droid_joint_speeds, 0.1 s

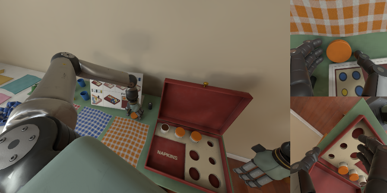R joints 122 55 -128 129 -70 6 7, 419 -276 170, 2 0 -100, -89 46 -1, 85, tips 0 -52 145, 23 50 147, 0 50 147, -23 50 147. L joints 94 57 -122 105 -62 -5 54, 464 348 19, -1 1 -100, -14 99 1, 71, tips 0 45 145, 23 -44 146, 0 -43 147, -23 -43 146. Torso joints 773. Base. Head 32 46. Camera 124 42 681, 59 37 -72, 52 -85 0

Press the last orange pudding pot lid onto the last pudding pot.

[0.00, 0.00, 0.00, 0.00, 0.00, 0.00, 0.00, 0.33, 0.000, 0.000, 0.000, 0.000, 0.000, 0.000, 0.000, 0.000, 0.000, 0.000, 0.000, 0.000, 0.00, 0.00, 0.00, 0.00, 0.00, 0.00, 0.00, 0.44, 0.000, -0.012, 0.000, 0.000, 0.012, 0.000, 0.000, 0.012, 0.000, 0.000, 0.012, 0.000, 0.000, 0.000, 0.000, 0.00, 0.00, 0.00]
